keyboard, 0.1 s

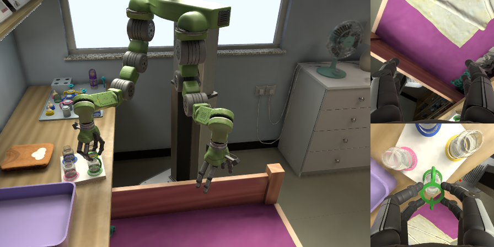R -389 852 1051, 0 100 0, 50 0 86, 33, tips 19 -24 146, 18 24 146, -18 25 146, -18 -24 146. L 135 783 844, 0 100 0, -69 0 -72, 126, tips 18 74 147, 18 -74 147, -18 -74 147, -18 74 147. Base. Camera 977, 2 54 84, 100 -3 0

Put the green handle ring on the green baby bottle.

R> x15
